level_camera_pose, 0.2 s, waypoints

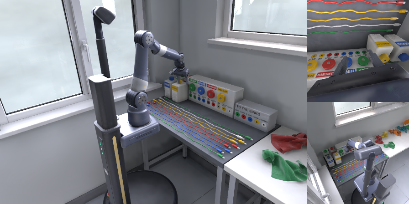R 194 582 1590, 19 94 27, -78 -2 62, 64. Base. Camera 812, -3 42 91, 100 6 0
R548646647519594527422498562064 B500500500

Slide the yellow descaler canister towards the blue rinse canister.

R545644663519594529421497561064 B501500500
